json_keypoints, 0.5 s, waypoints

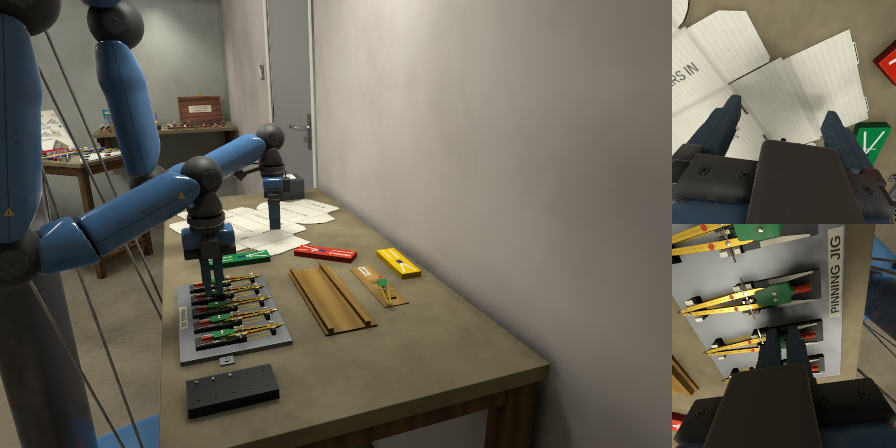R 278 -86 39, 0 0 -100, -98 -20 0, 11. L 400 287 57, 0 0 -100, 0 -100 0, 94. Base. Camera 420 -941 441, 11 94 -31, 99 -13 -2
{"right": {"points": [277.6, -86.7, 159.2, 292.8, -83.3, 39.2, 262.3, -89.6, 39.2]}, "left": {"points": [399.7, 286.6, 177.4, 399.7, 229.6, 57.3, 399.7, 343.6, 57.4]}, "base": [0.0, 0.0, 0.000]}

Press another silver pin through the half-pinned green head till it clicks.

{"right": {"points": [288.1, -137.6, 176.3, 303.3, -134.2, 56.3, 272.8, -140.5, 56.3]}, "left": {"points": [399.6, 286.6, 177.2, 399.6, 229.5, 57.2, 399.7, 343.5, 57.2]}, "base": [0.0, 0.3, -0.001]}
